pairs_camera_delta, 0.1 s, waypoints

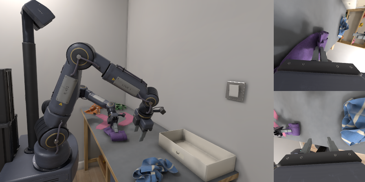R 8 212 773, -22 84 50, 39 54 -74, 53. L -139 276 1063, 27 67 -69, 23 -74 -63, 5. Base. Camera 1231, 4 -99 -14

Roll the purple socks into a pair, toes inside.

R: position x=+0 y=+0 z=-1 | L: position x=+1 y=+2 z=-2 rotation rx=-0.1 ry=+0.0 rz=+0.0 grip=-5 | base forward=+0 left=+0 turn_left=+0.0
